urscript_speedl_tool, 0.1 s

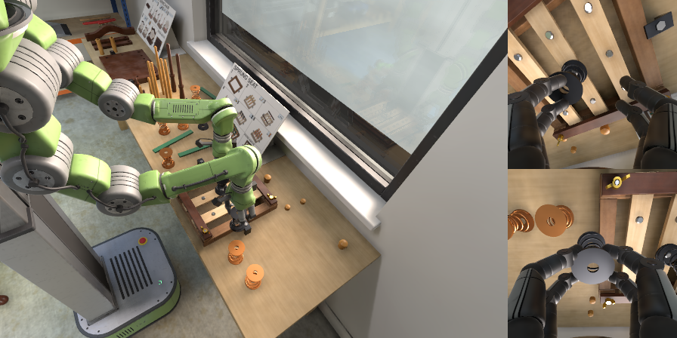R 23 769 477, 0 100 0, -56 0 83, 23, tips 19 -18 146, 18 20 145, -18 20 145, -18 -18 145. L -45 784 685, 1 100 -3, -6 3 100, 67, tips 18 42 147, 18 -41 145, -18 -41 145, -18 42 146. Base. Camera 911, 7 75 66, 100 -9 0

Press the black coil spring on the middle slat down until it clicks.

speedl(in_tool([-0.025, 0.059, -0.001, 0.00, 0.00, 0.00]), a=5) # right
rq_move(240) # right
set_thumb([0.000, 0.000, 0.000]) # right
set_index([0.000, 0.000, 0.000]) # right
set_middle([0.000, 0.000, 0.000]) # right
set_ring([0.000, 0.000, 0.000]) # right
speedl(in_tool([0.004, 0.001, -0.032, 0.00, 0.00, 0.00]), a=5) # left
rq_move(116) # left
set_thumb([0.000, 0.000, 0.000]) # left
set_index([0.000, 0.000, 0.000]) # left
set_middle([0.000, 0.000, 0.000]) # left
set_ring([0.000, 0.000, 0.000]) # left
set_base([0.000, 0.000, 0.00])
